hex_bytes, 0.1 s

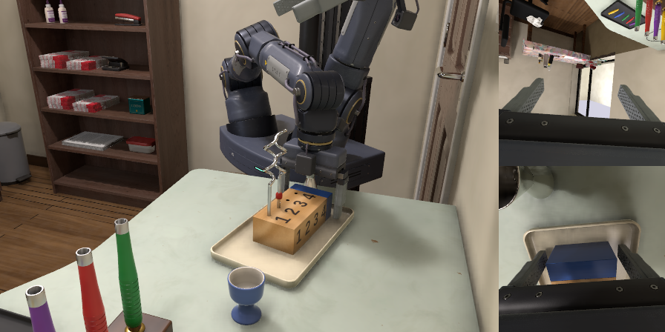R 120 391 744, -2 100 -1, 84 1 -54, 104. L 58 26 611, -90 43 -13, 15 1 -99, 110. Camera 1216, 0 39 92, 100 0 0

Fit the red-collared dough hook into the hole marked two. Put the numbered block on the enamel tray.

80E7FE7A48008008000E580080080080080080000A
